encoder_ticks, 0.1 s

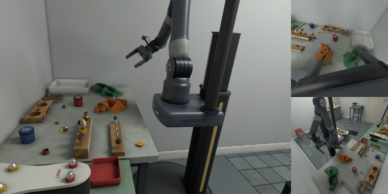R joints 84 17 116 61 71 28, 279 -276 1058, 81 16 -56, 38 -87 31, 110. Torso joints 525. Base. Camera 414 852 1242, -20 -92 -35, -98 18 8
3007,2242,3368,2745,2853,2367,110,525,0,0,2048

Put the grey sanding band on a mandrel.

3008,2242,3368,2745,2854,2366,110,525,10,-17,2064
